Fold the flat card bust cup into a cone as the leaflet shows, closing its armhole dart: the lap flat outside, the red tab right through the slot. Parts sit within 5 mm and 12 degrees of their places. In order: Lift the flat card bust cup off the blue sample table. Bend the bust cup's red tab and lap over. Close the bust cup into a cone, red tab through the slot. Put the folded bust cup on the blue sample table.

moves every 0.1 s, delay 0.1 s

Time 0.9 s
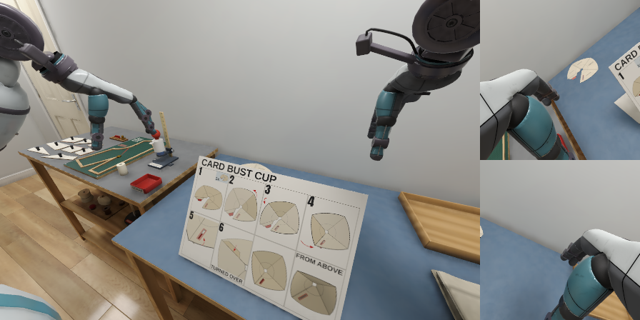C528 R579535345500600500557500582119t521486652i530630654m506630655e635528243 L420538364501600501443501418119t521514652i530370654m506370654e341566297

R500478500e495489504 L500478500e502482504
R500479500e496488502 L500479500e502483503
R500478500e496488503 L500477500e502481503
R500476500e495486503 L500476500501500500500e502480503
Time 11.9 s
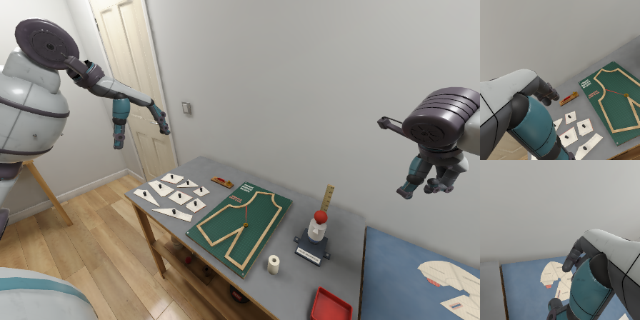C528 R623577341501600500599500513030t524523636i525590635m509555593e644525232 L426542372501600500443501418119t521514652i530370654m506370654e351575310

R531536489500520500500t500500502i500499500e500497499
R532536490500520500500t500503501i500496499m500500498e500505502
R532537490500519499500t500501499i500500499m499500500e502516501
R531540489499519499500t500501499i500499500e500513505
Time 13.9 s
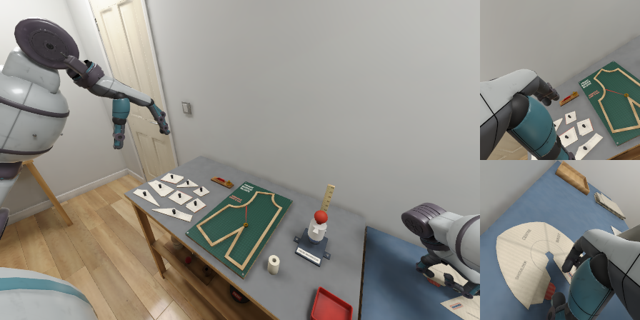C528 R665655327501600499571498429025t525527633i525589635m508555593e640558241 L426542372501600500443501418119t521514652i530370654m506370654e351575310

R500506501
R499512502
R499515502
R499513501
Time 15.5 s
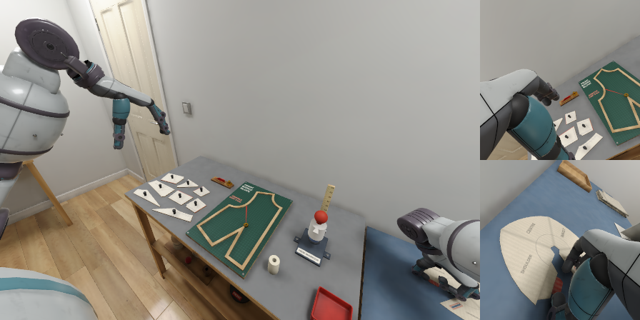C528 R665660328502600499571498429022t524529633i525588635m508555593e639562244 L426542372501600500443501418119t521514652i530370654m506370654e352575311

Ri501495500
R501503502t500501500
Rt500501501i500496501
R500502501t500502501i500496501
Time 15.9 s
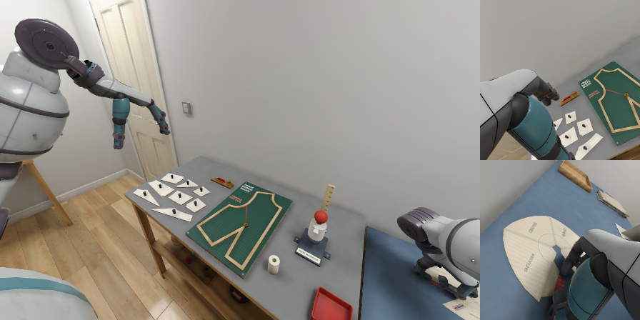C528 R666661329502600499571498429016t524532633i526583634m508555593e638561244 L426542372501600500443501418119t521514652i530370654m506370654e351575310

R500502501500501500500t500503501i500496501
Rt500504500i500495500
Ri501495500
Rt501501499i500498499m500500499
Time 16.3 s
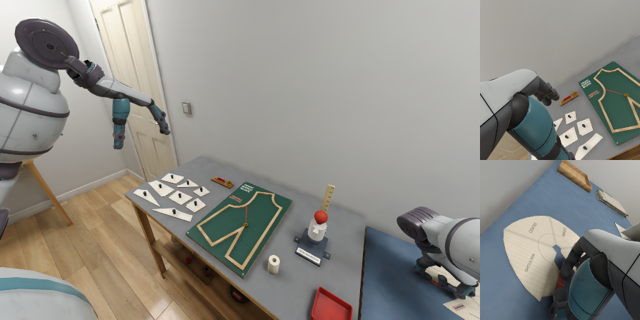C528 R666660329502600499570498429012t523534634i526579636m508555593e638561245 L426542372501600500443501418119t521514652i530370654m506370654e352575311

Rt501505497i501494497m500500496
Rt502510496i502490496
Ri502489496m500500496
Rt502511496m500500496
Ri502488495m500500496
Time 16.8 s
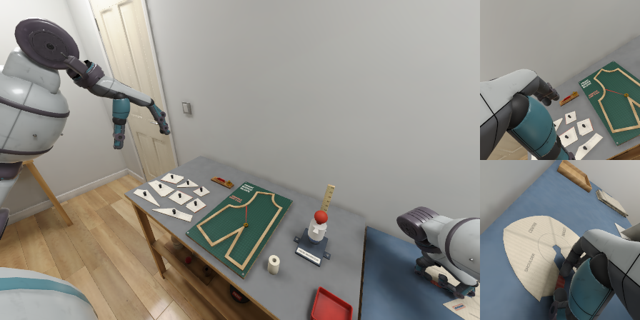C528 R666660329502600499570498429012t524534633i526579635m508555589e638561245 L426542372501600500443501418119t521514652i530370654m506370654e351575311

R501502500500500501500m500500496 L502500500t500499500i500501500m500502500
R501496500501500503500m500500496 L510499499500502499500t500495501i500505501m500505500
R502490500503500506500 L519497497499504498500t500492501i500508501m500509500
R503485499504500508500m501500496 L525496495499505497500t500490501i500510501m500510500
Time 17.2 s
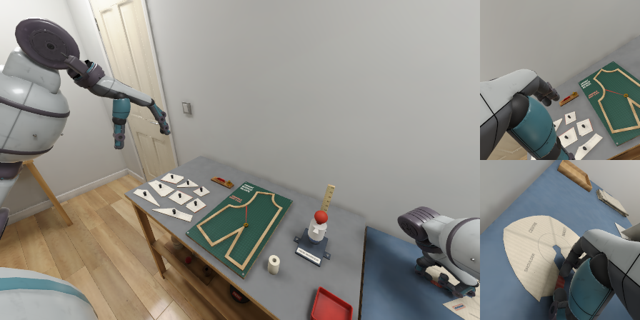C528 R666659329499600500570500429012t524534634i526579635m508555584e639560243 L429542372502600500442501419117t522511653i530374654m506373654e351573311

R503484498505500508500 L528496494499505497500t500489500i500510500m500511500
R503481497506500509500t501512495m500500497 L533496493499506496500t500489500i500510500m500511500
R504478497507500511500m500501498 L538495493499507495500t500489500i500510500m500511500
R507477496508500513500e512489475 L545494492498508494500t500489500i500511500m500511500
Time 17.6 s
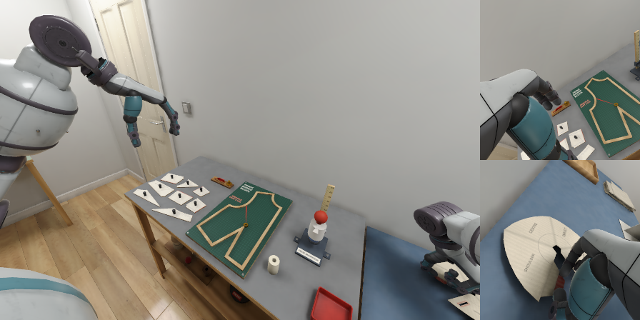C528 R666652329487599507569514429012t524534634i526579635m509555580e644557235 L441540370506600498436503424090t522497653i530387655m506387654e351567314

R508476495508500514500e511489474 L550493490498509493500t500489500i500511500m500511500
R510475494509499514500e511491473 L553493490498510492500t500489500i500510500m500511500
R511476493509499514500e510494474 L554494490498510492500t500490500i500510500m500512500
R512477492508500514500 L554494490498510492500t500490500i500511500m500512500
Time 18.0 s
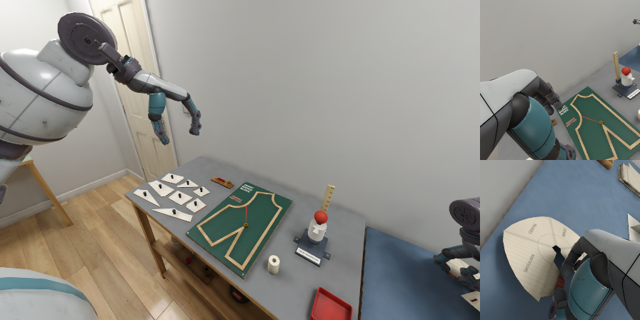C528 R669643327469593518565535433013t524534634i526579635m509556579e648554224 L462537366514599495427507433064t522484653i530400655m506400654e352553318

R512478492508500514500 L554494490498510493500t500491500i500511500m500511500
R512480491508499514500 L554495490498510492500t500491500i500505500m500505500
R513481490508499513500 L554495490498510492500t500498500i500504500m500503500
R514483490508499512500 L554496490498510492500t500498500
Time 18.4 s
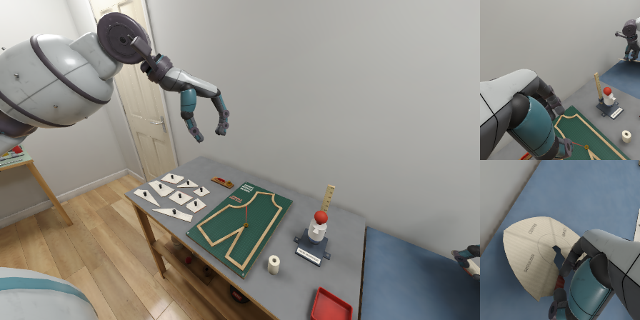C528 R673633324451583528557554438013t524534634i526579635m509556579e651554216 L485535362521597489418512443042t522474653i530411655m506411654e355533321

R514484490508498512500 L554496490498509492500i500503500e518455511
R514486489507497512500 L554496491498509492500t500494499i500506499m500503499e522458513
R513487488507497511500 L555497491498510492500t500498500i500501500m500501500e526460515
R513487488507497511500 L555497491498510492500i500499500
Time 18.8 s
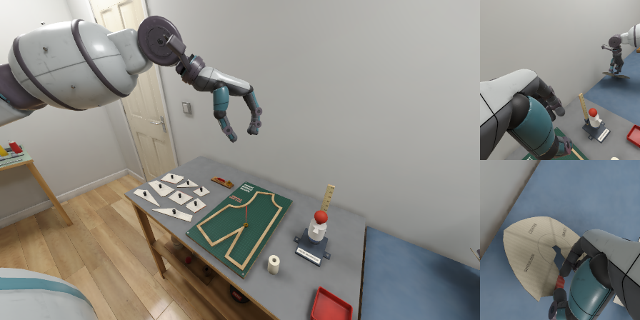C528 R678626320437570534548569446013t524534634i526579635m509556579e652554211 L507532357528595484413518455036t522471653i530415654m506413654e364513326

R512488487507496510500 L555499490498510492500
R511485486506495510500 L555500490499509493500m500499500
R509479486507494509500 L555501490498509493500
R502472486507492509500e503492493 L554501490498509493500
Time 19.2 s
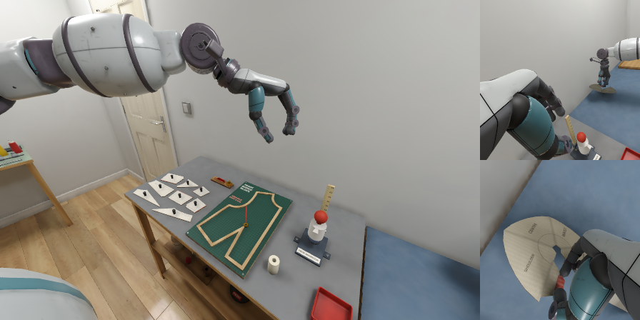C528 R682619315426557536540580456013t524534634i526579635m509556579e652555207 L530532353533591477409525467038t522471653i530413655m506413654e379500334

R494466487507490508500 L552503490498509492500
R482459491506488506500 L546504491499508493500
R472458494505488504500 L537505492499506495500
R464458498505489503500 L529504494499505496500
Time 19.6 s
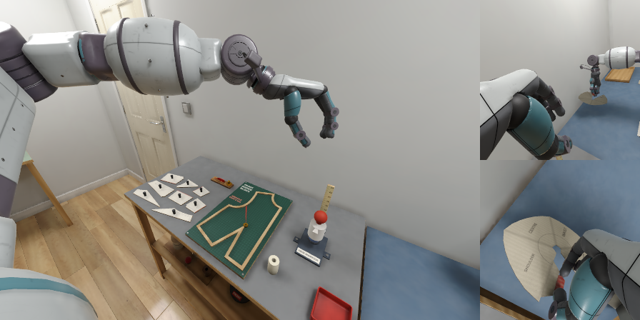C528 R677604310416546529538587469013t524534634i526579635m509556579e653551202 L550533348537588471408532477038t521471653i530413655m506412654e394496342

R460460499504490503500 L522504495499504496500
R457463501503491503500e501489487 L518504496
R455466503503491502500e501488491 L515504497499502498500
R454468504503491502500 L512504496499502498500
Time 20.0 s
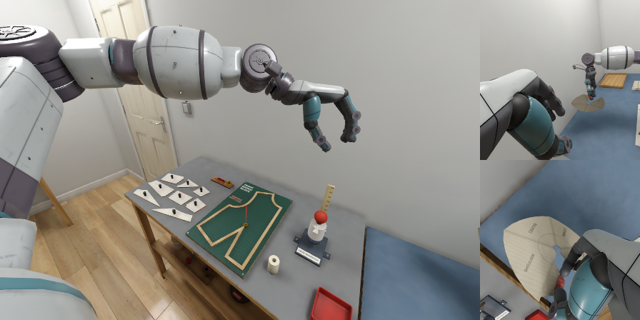C528 R661588309412542521538590479013t524534634i526579635m509556579e654546196 L559535346539586468408535481038t521471653i530413655m506412654e402497346

R453470505503492501500 L511504497
R452472505503492501500 L509504498500501499500
R451472506503492501500 L508503497500501499500
R450474506503492501500e500492505 L507504497500501499500
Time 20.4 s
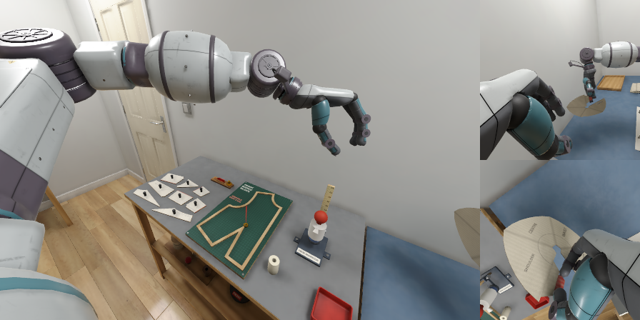C528 R642576310410541512540591488013t524534634i526579635m509556579e654544195 L564536345540585467408536483038t521471653i530413655m506412654e405498348

R449475507503492501500e500491508 L507504498500501499500
R449478507503492501500e499493509 L506504499500501499500
R448479507503492501500e499495511 L506503499
R448480507503492501500e498494515 L505502498
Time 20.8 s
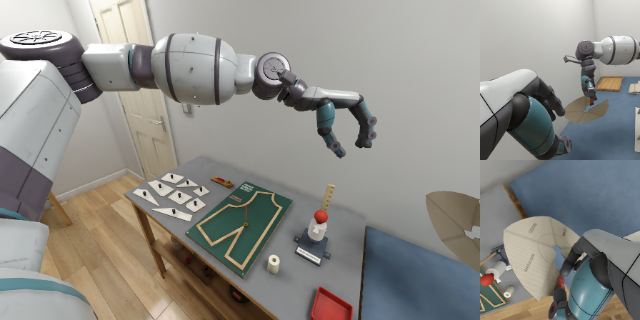C528 R621566312409540503540592496013t524534634i526579635m509556579e654541198 L566538344540585466409537484038t521471653i530413655m506412654e408499350

R447485507502492501500e498496517 L504506497
R448484508503492501500e497495519 L504503498500501499500
R449490507503492501500e497497520 L503506498
R456492507503492501500 L503503499
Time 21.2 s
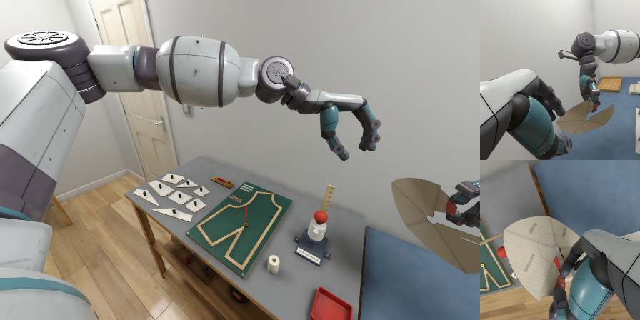C528 R599560315409540494540592504013t524534634i526579635m509556579e653539206 L568540343541585465409538485038t521471653i530413655m506412654e410500351

R462496506502493501500 L503502499
R466497504502494501500 L502502499
R469498504502495500500 L502502499
R481499503502497500500 L501502499
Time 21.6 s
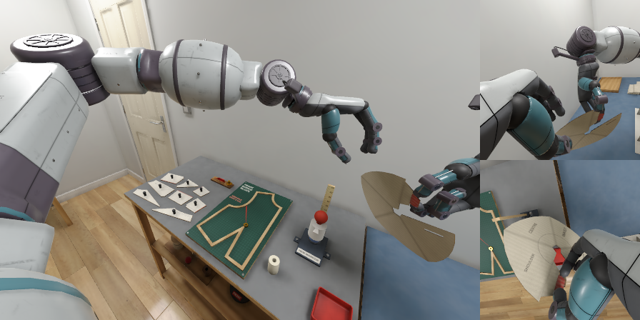C528 R584558316409540487538592511013t524534634i526579635m509556579e652539212 L569540343541585465409538485038t521471653i530413655m506412654e410500351

hold
hold
R501500499
hold
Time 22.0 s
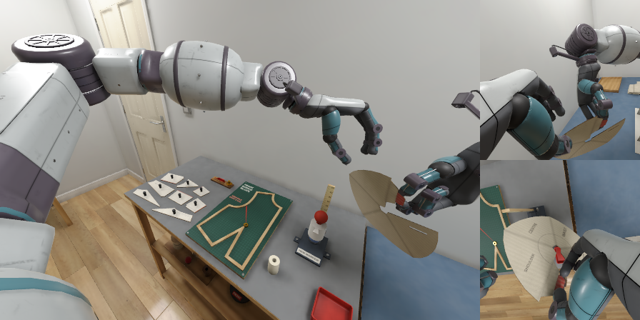C528 R580557317409540485538591513013t524534634i526579635m509556579e652539213 L569541343541585465409538485038t521471653i530413655m506412654e410500351

hold
L504506497500500499500t500496500i500504500m500503500
L508512494500499498500t500495500i500506500m500505500
L510516492t500495500
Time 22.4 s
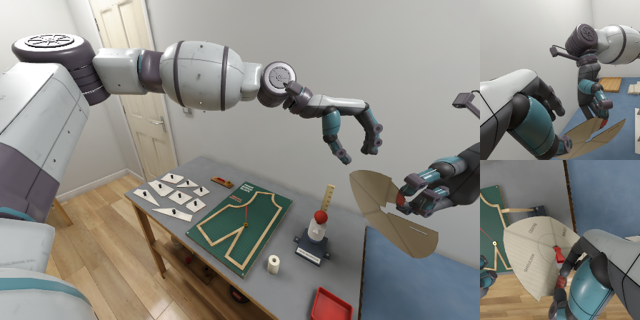C528 R580557317409540486538592513013t524534634i526579635m509556579e652539213 L571542342541584466409539485035t522470653i530415655m506414654e412500352

L510515492499500499500t500496500i500506500m500505500
L509516493499500499500t500496500i500506500m500505500
L508515494t500496500i500506500m500505500
L506513495t500496500i500506500m500505500
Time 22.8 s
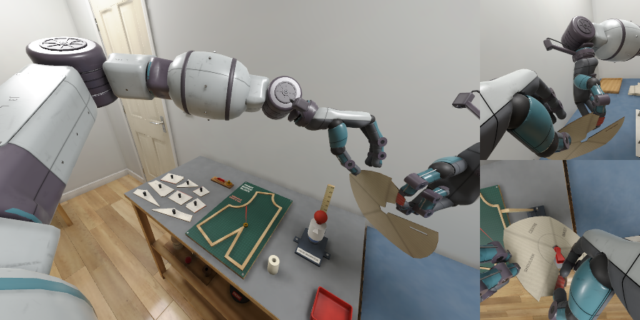C528 R580558317409540486538592513013t524534634i526579635m509556579e651539213 L574548339543583465410540484023t522465653i530422655m506420654e415501353

L505510495t500496500i500506500m500505500
Lt499496500i500506500m500505500
Lt499496500i500506500m500505500
L500500500t500495500i500507500m500505500
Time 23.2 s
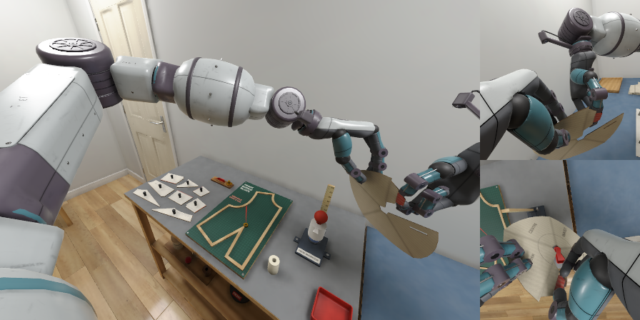C528 R580557317409540486538592513013t524534634i526579635m509556579e651539213 L576552337543583465410540484012t522460653i530429655m506426654e417501354

Lt500495500m500505500
Lt500495500m500505500
Lt500495500i500502499m500505500
Lt500499500i500503499m500500499
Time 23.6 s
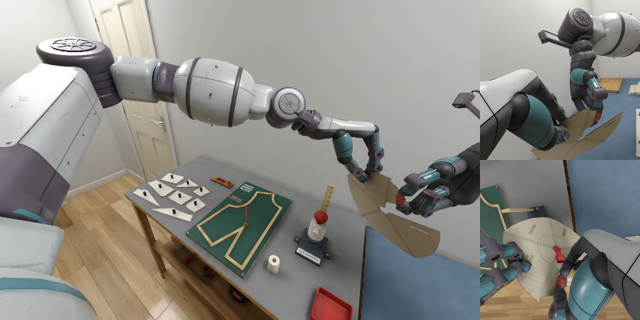C528 R580557317409540486538592513013t524534634i526579635m509556579e652539213 L576552337543583465410540484001t521455653i530434655m506432655e417501354

Lt501492497i500509497m500501499
Lt502484494i499514495m500503498
Lt502478491i499517493m500506497
hold
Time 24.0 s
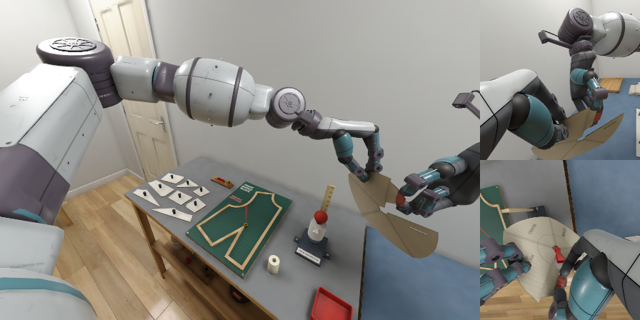C528 R580557317409540486538592513013t524534634i526579635m509556579e652539213 L576552337543583465410540484000t522452653i530436655m506434653e417501354

Rt500509496i501491496 Lt502479492i499518493m500505498
Rt500503499i500497499
R501499500t500499500i500501500
hold
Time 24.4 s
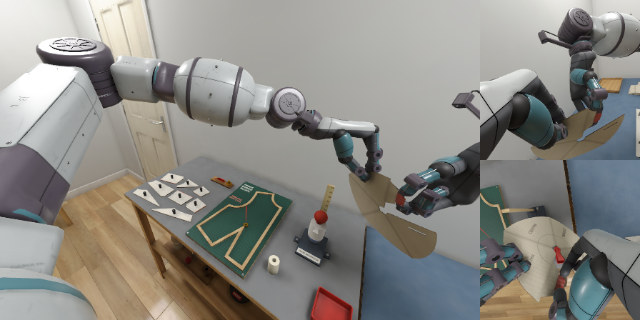C528 R580558317409540486538592513013t524534634i526579636m509556579e651539213 L576552337543583465410540484000t520452653i527436655m505435653e417501354

Rt500497500i500504500m500499502
Rt500495500i499507500m500499507
Rt500492500i498509500m500498509
Rt500494500m500499509
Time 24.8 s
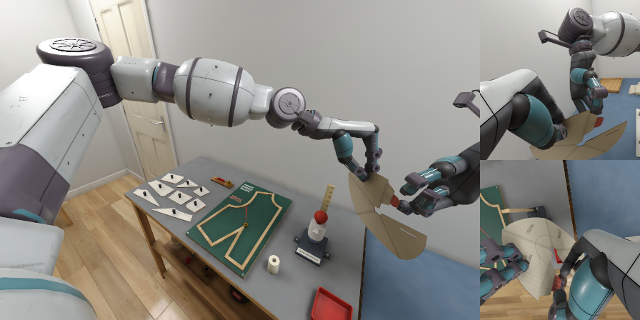C528 R581557317409540486538592513018t524531634i526584635m509555583e652539213 L576552337543583465410540484000t520452653i526437655m505435653e417501354

Rt500497500i499504500m500500507
hold
Rm499501503
R501500500
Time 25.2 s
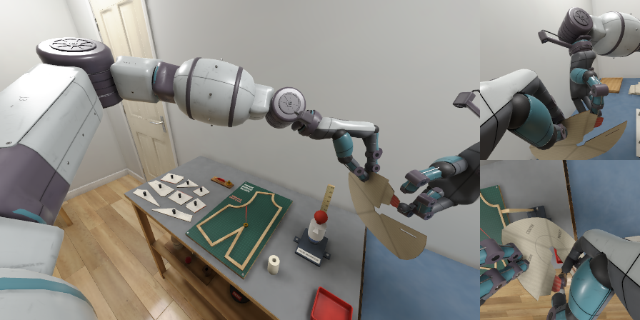C528 R581557317409540486538592513025t524527634i525589635m509554592e652539213 L576552337543583465410540484000t520452653i526437655m505435653e417501354

R503499500
R506497501
R510495502
R515493503
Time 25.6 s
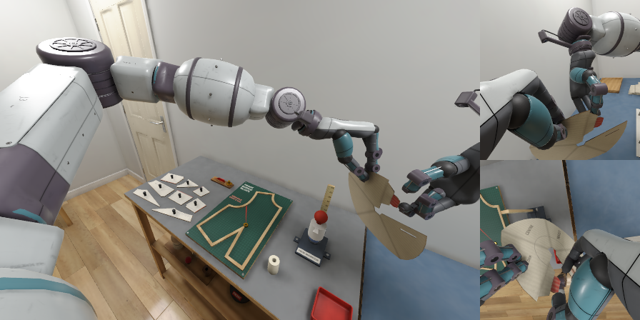C528 R582556317409540486538592513025t524527634i525589635m508555593e652539213 L576552337543583465410540484000t520452653i526437655m505435653e417501354

R520492503
R522491503
R522491503e499492502
R514494502
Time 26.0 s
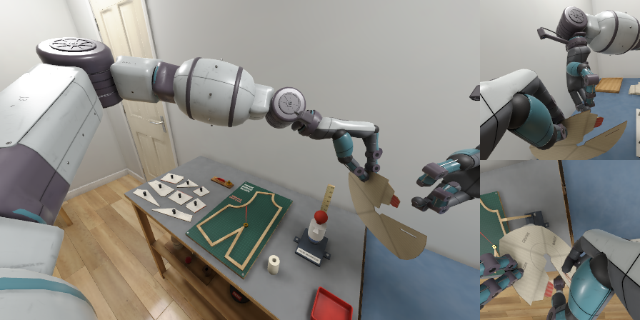C528 R590553318409540486538592513025t524527634i525589635m508555593e651537213 L576552337543583465410540484000t520452653i526437655m505435653e417501354

R506497501
hold
hold
hold
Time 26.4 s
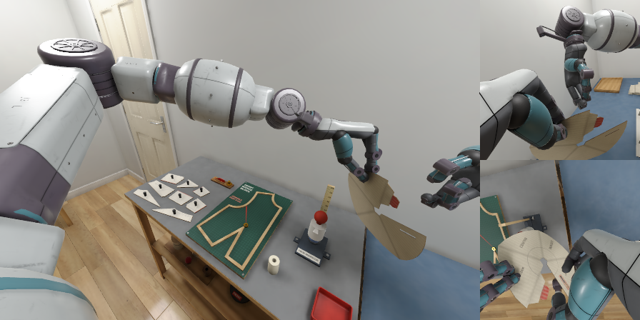C528 R593552319409540486538592513025t524527634i525589635m508555593e651537213 L576552338543583465410540484000t520452653i526437655m505435653e417501354

Rt501498504i500505506m500500505
Rt501487514i500517516m499503524
Rt501474519i501531518m498529551
Rt499466514i504533511m498558554
Rt499472505i506522502m499570536
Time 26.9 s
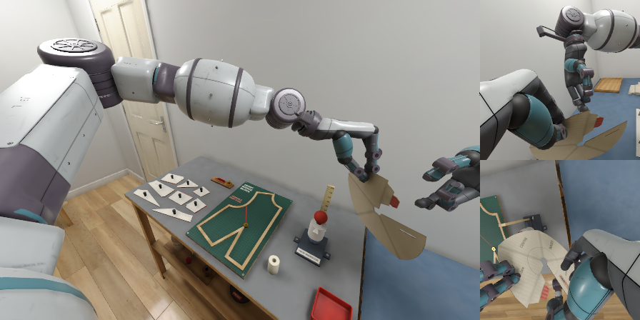C528 R593552319409540486538592513061t525509651i525614654m507566631e651537213 L576552338543583465410540484000t520452653i526437655m505435653e417501354

Rt497484499
Rm500524501
Rm500509500
Rt499499500i500505498
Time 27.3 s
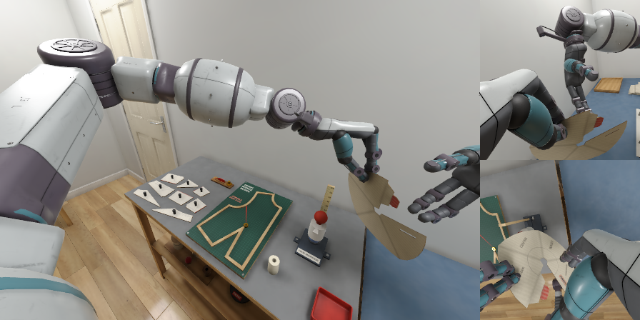C528 R593552319409540486538592513118t522487652i530624655m506628654e651537213 L576552338543583465410540484000t520452653i526437655m505435653e417501354

Rm500502500
hold
Rt500506502i500503499m500499500 Li502518492
R500500500503499499500t500509501i500500499m500496500 L499500501499499500500
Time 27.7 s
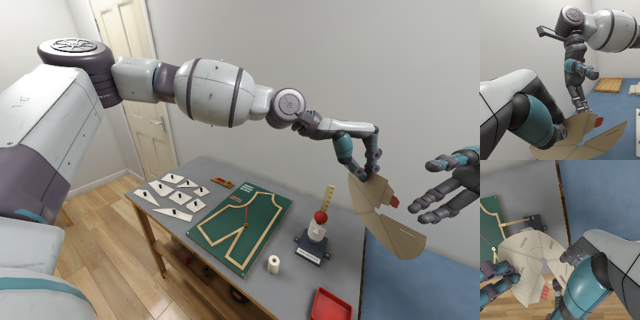C528 R593552319409540486538592513119t521486652i530624655m506630654e651537213 L576552338543583465410540484000t520452653i526437655m505435653e417501354

R500500500508498498500t500512501i500496499m500492500 L498500502498498500500
R500499500511498498500t500512500i500494499m500490500 L498501503497497501500
R500499499512498498500t500511500i500495499m500489500 L497501503496497501500
R501499499513499498500t500511500i500494499m500489500 L497501504495497501500
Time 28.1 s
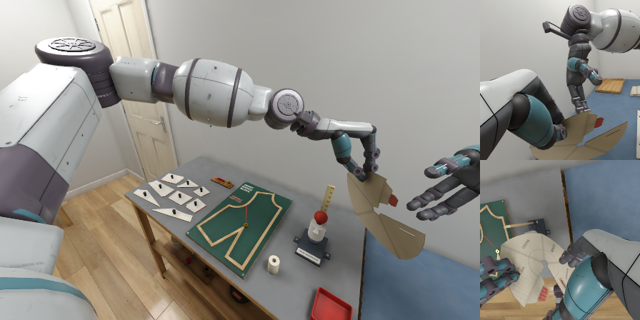C528 R593552319411543488540589524099t521501653i530618655m506622654e652538209 L576552338544582464410539480000t519452653i525437654m505435653e416501353

R501499499513499498500t500511500i500492500m500489500 L497502504495497501500
R500499500512498499500t500511500i500490500m500489500 L497502504496497501500
R500499501512498499500t500511500i500489500m500489500 L497501504496496501500
R500499501513498499500t500509500i500489500m500489500 L497501504495496502500
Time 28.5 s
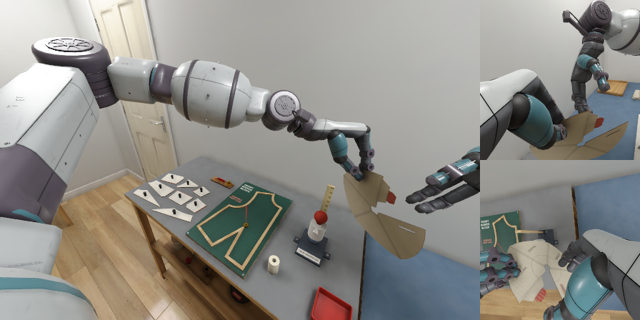C528 R593552319412547493541582540074t521513653i529608655m506608654e654541203 L574553340544580460411536474000t519452653i525437654m505435653e415500353

R501499501513498499500t500509500i500489500m500488500 L496501504495496502500
R501499501513498499500t500508500i500490500m500488500 L496502504495496501500e495502499
R501499502512498500500t500508500i500489500m500488500e502505485 L496502505495496501500e495505500
R500499503512498500500t500508500i500489500m500489500 L496503505495496501500
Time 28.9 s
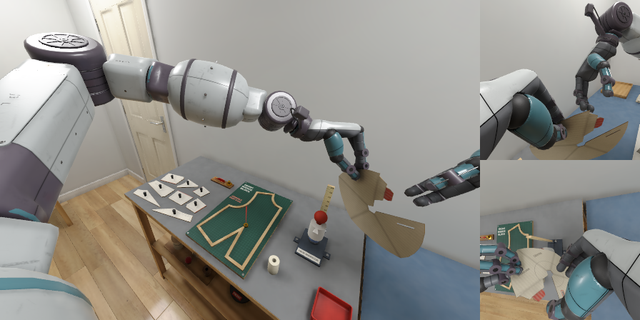C528 R594552320413549500541572556050t521524653i529595655m506593655e654544197 L573553341545578457412533466000t519452653i525437654m505435653e413501352

R500498503512497500500t500502500i500494500m500495500 L496501506495496502500
R500500503512497500500t500503500i500495500m500496500 L495502505494495502500
R500500504513497501500t500500499m500499500 L495502505493495502500
R499500506513497502500t500506499i500495499m500497499 L494503505493495502500
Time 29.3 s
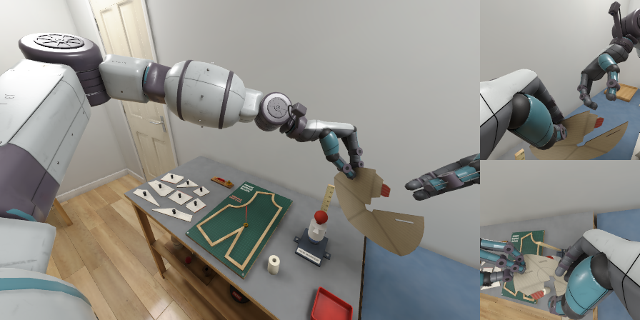C528 R593551322413549504538562569037t521529653i529586655m506585655e655547192 L571554343546575453413527458000t519452653i525437654m505435653e411499351

R499500507512497502500t500501500i500499500m500499500 L494503507492494502500
R499500508511496503500t500502500i500498500 L493504507492493502500
R498501509511496503500t500498500i500501500 L492504507491493502500e492502498
R497501511510496504500t500501500 L492504507491493502500
